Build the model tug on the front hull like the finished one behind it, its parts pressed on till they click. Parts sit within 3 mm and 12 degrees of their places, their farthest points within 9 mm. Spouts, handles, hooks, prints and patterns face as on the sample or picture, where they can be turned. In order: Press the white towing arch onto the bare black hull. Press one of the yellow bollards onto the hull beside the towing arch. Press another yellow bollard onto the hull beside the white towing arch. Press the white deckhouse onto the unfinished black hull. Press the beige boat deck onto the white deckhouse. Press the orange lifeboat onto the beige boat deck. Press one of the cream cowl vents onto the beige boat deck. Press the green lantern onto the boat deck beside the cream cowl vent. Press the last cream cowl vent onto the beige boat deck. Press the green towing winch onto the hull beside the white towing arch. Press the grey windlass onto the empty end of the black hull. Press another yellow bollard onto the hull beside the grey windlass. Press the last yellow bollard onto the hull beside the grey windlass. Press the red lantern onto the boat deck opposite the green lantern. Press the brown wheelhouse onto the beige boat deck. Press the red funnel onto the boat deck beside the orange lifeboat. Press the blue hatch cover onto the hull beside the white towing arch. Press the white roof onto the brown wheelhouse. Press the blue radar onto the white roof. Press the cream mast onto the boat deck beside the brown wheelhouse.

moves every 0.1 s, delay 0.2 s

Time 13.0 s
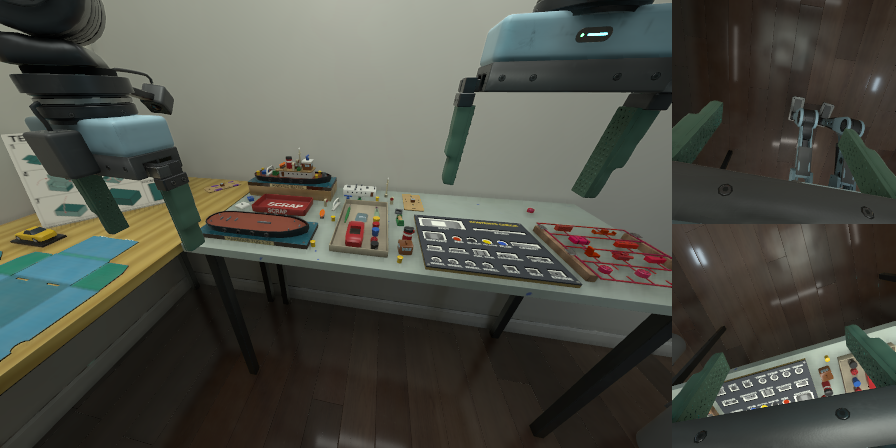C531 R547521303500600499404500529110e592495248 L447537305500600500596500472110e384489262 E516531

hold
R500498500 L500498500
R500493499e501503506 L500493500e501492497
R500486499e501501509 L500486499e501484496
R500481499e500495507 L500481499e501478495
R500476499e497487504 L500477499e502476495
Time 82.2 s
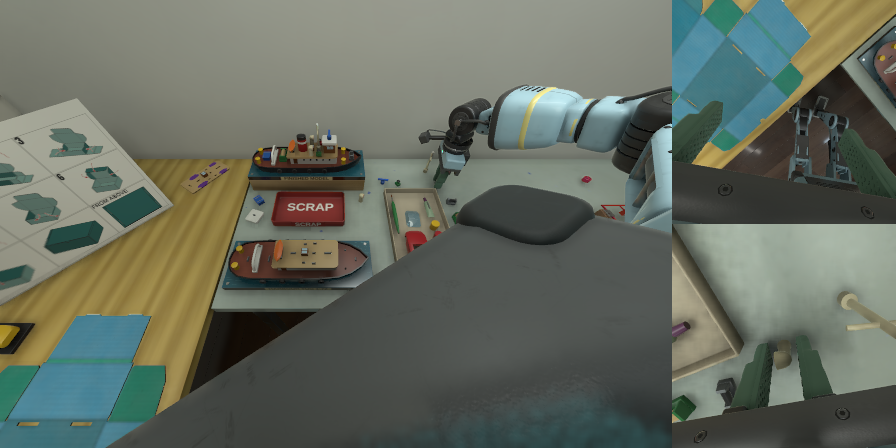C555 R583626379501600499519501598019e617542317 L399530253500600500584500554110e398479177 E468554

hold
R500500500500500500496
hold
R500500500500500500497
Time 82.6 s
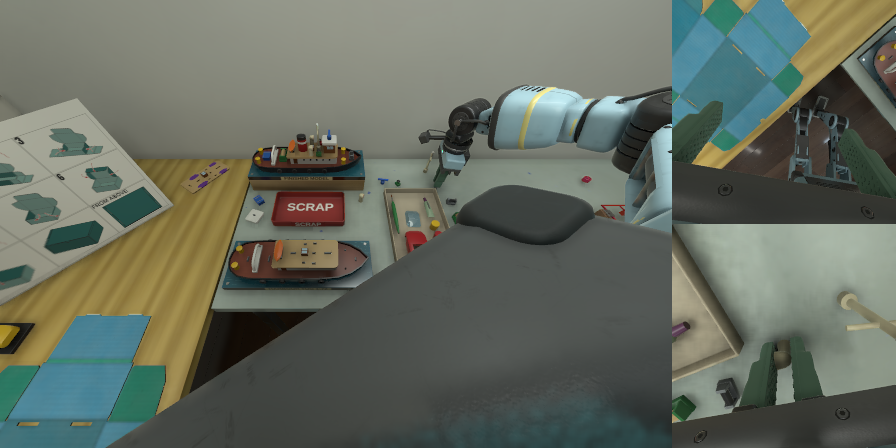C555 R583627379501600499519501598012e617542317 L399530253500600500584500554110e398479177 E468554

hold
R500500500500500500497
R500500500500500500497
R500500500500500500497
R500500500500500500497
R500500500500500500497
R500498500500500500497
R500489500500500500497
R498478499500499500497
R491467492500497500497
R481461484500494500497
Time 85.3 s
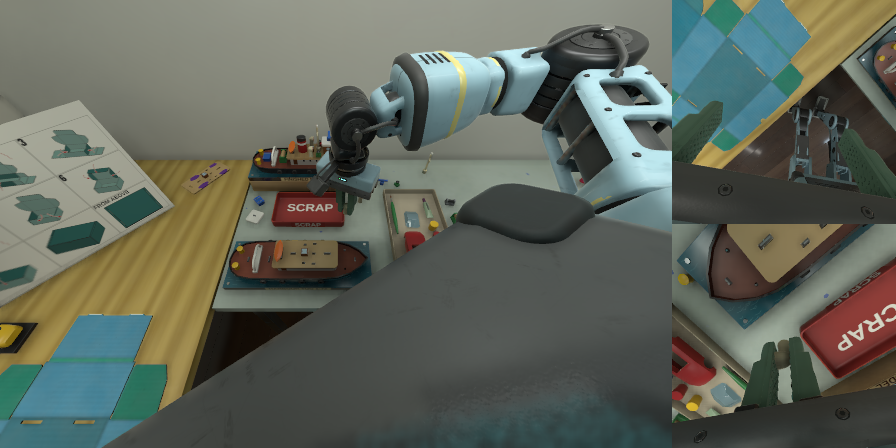C555 R503600327501600500406501534012e574532338 L399532254500600500584500554110e397479177 E468554

R466504457500482500500e453496502
R474518464500490500500e457505499
R485523480500496501500
R495524494
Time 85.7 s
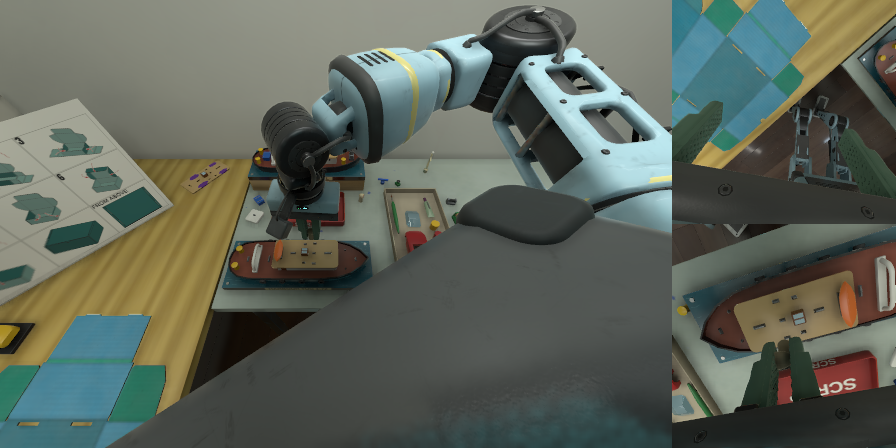C555 R487598307502600500400502503012e553529338 L399530253500600500584500554110e398479177 E468554

R500516500
R501505501500500500500
hold
hold
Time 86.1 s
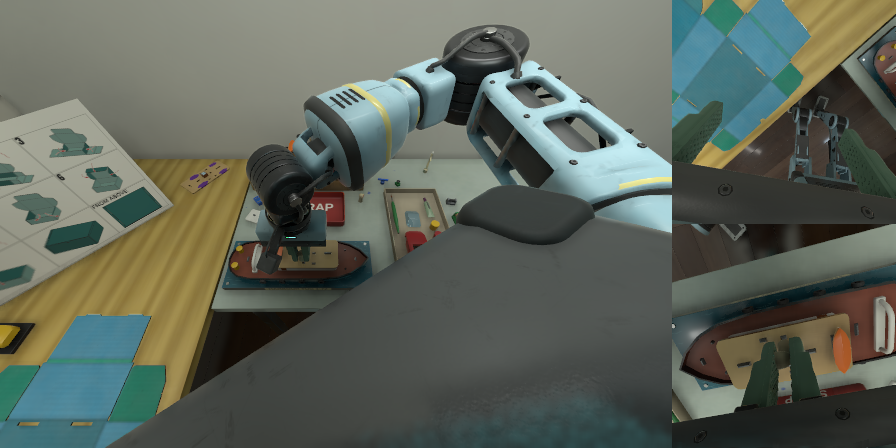C555 R484606304501600500400501501012e551533338 L399530253500600500584500554110e398479176 E468554

R501505501502501499500
R501510501504501498500
R500510500503501498500
R500507500
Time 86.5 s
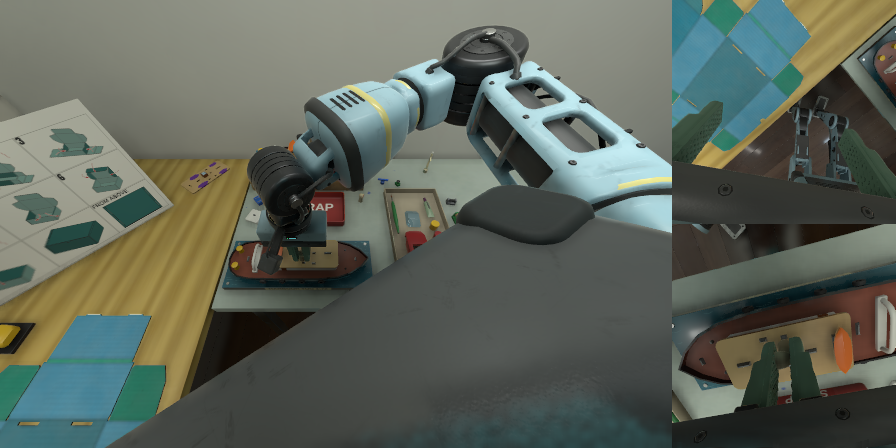C555 R485607304502600502400502501012e549534338 L399530253500600500584500554110e398479177 E468554

R500507500
R500507500
R500508501
R501508501
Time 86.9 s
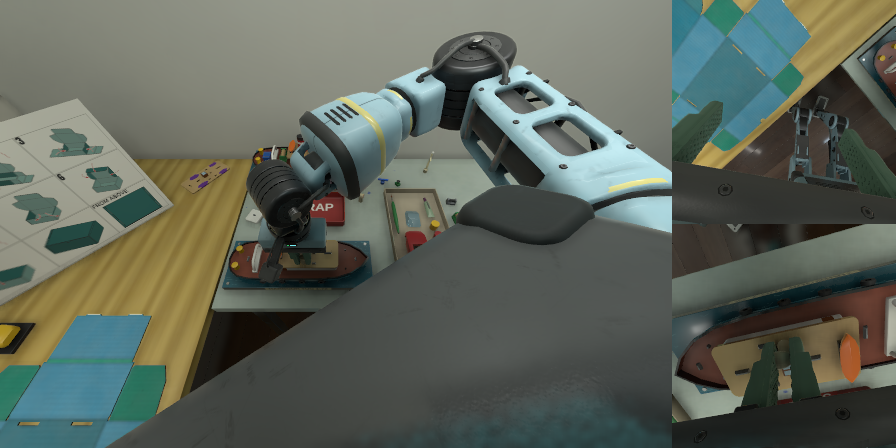C555 R484610304503600503400503502012e548535338 L399530253500600500584500554110e398479177 E468554

R501508501
hold
hold
R501504501
